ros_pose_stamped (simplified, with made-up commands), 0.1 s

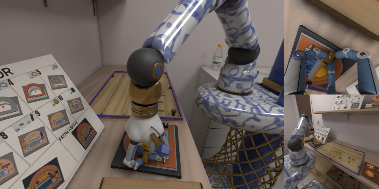R 461 383 23, 0 0 -100, 100 -7 0, 21, tips 0 -19 132, 16 9 132, -16 9 132. Base. Camera 451 669 348, 5 -90 -42, -100 -6 1
pose: {position: {x: 0.4613, y: 0.3833, z: 0.0227}, orientation: {x: -0.730, y: -0.684, z: -0.001, w: 0.002}}
gripper: {position: 0.0212}
thumb: {thumb_x: 0.0000, thumb_y: -0.0191, thumb_z: 0.1319}
index: {index_x: 0.0162, index_y: 0.0094, index_z: 0.1321}
middle: {middle_x: -0.0157, middle_y: 0.0089, middle_z: 0.1318}
base: {forward: 0.0000, left: 0.0000, turn_left: 0.000}

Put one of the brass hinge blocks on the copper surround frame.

pose: {position: {x: 0.4612, y: 0.3834, z: 0.0225}, orientation: {x: -0.730, y: -0.684, z: -0.001, w: 0.002}}
gripper: {position: 0.0223}
thumb: {thumb_x: 0.0000, thumb_y: -0.0199, thumb_z: 0.1319}
index: {index_x: 0.0171, index_y: 0.0094, index_z: 0.1321}
middle: {middle_x: -0.0167, middle_y: 0.0099, middle_z: 0.1318}
base: {forward: 0.0000, left: 0.0001, turn_left: 0.000}
